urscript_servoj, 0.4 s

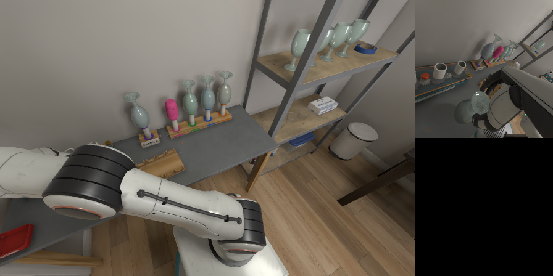R joints -61 43 57 -76 125 77, 478 487 227, 0 -2 -100, 49 -87 2, 68, tips 22 21 176, 34 110 178, 9 111 178, -14 58 81, -31 58 73. Torso joints 460. Base. Camera 11 126 763, 58 -28 -76, -44 -90 0
servoj([-1.0604, 0.7582, 0.9890, -1.3266, 2.1854, 1.3456])
rq_move(128)
set_thumb([0.022, 0.021, 0.176])
set_index([0.034, 0.110, 0.178])
set_middle([0.009, 0.111, 0.178])
set_ring([-0.014, 0.058, 0.081])
set_little([-0.031, 0.058, 0.073])
set_torso([0.460])
set_base([0.000, 0.000, 0.0000])

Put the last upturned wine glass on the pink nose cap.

servoj([-1.0594, 0.6823, 1.0654, -1.3256, 2.1833, 1.3467])
rq_move(156)
set_thumb([0.023, 0.045, 0.173])
set_index([0.033, 0.097, 0.176])
set_middle([0.009, 0.098, 0.175])
set_ring([-0.015, 0.061, 0.079])
set_little([-0.031, 0.060, 0.072])
